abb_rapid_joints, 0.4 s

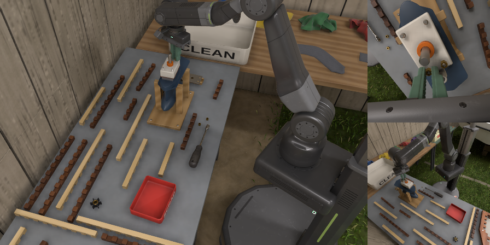R joints -9 40 66 0 73 -82, 635 21 263, 0 0 -100, 100 1 0, 9. Torso joints 439. Base. Camera -104 867 1115, 43 -52 -74, -77 -64 0
MoveAbsJ [-8.7,40.4,66.4,0.0,73.3,-81.8], vmax, fine, tool0;
g_MoveTo 9.1;
Set_torso [439.0];
Set_base [0.0,0.0,0.0];

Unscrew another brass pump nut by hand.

MoveAbsJ [-8.7,40.4,66.5,-0.1,73.2,-133.0], vmax, fine, tool0;
g_MoveTo 0.1;
